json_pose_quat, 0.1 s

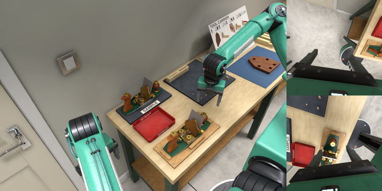R 419 -31 176, 0 1 -100, -92 -39 0, 80. L 463 528 260, 0 0 -100, 0 -100 0, 110. Base. Camera 90 627 894, 56 -46 -69, -69 -72 -9
{"right": {"position": [0.419, -0.031, 0.176], "rotation": [0.001, -0.834, 0.552, 0.003], "gripper": 0.080}, "left": {"position": [0.463, 0.528, 0.260], "rotation": [0.001, 1.000, 0.000, -0.001], "gripper": 0.110}, "base": [0.000, 0.000, 0.000]}

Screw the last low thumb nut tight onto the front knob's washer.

{"right": {"position": [0.416, -0.038, 0.208], "rotation": [0.000, -0.834, 0.552, 0.004]}, "left": {"rotation": [0.000, 1.000, 0.000, -0.001]}}
